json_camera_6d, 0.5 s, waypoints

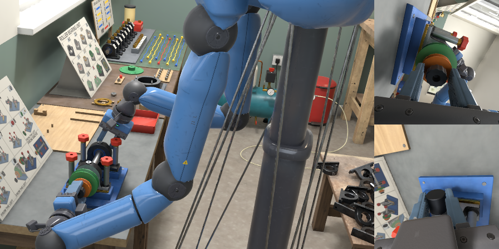R -274 74 1614, -50 77 38, 86 49 14, 31. L -299 188 1362, 8 -41 91, -8 -91 -40, 43. Base. Camera 832, 9 -91 -41
{"right": {"position": [-0.274, 0.074, 1.614], "rotation": [0.078, -0.403, 0.912, 0.860, 0.490, 0.143], "gripper": 0.031}, "left": {"position": [-0.299, 0.188, 1.362], "rotation": [-0.994, 0.038, 0.106, -0.077, -0.913, -0.401], "gripper": 0.043}, "base": [0.000, 0.000, 0.000]}

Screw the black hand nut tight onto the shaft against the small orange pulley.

{"right": {"position": [-0.274, 0.075, 1.613], "rotation": [0.075, -0.403, 0.912, 0.860, 0.488, 0.145], "gripper": 0.000}, "left": {"position": [-0.299, 0.189, 1.362], "rotation": [-0.975, -0.224, -0.012, 0.209, -0.887, -0.412], "gripper": 0.028}, "base": [0.000, 0.000, 0.000]}
